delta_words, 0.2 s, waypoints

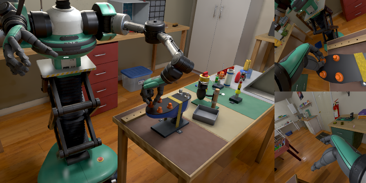R -253 205 557, 81 54 -25, -26 -6 -96, 96, tips 15 -12 123, 21 106 124, 4 106 125, -13 107 122, -28 104 102. L 83 446 767, -1 100 0, 89 1 -45, 6, tips 16 -36 124, 24 -55 124, 6 -59 124, -10 -43 56, -22 -42 51. Base. Camera 614, 2 46 89, 100 -5 0

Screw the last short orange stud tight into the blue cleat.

R left 1 L left 1 up 2 ccw 3 open 1t500501500i500499500m500499500r500500500l500500500 B500500500
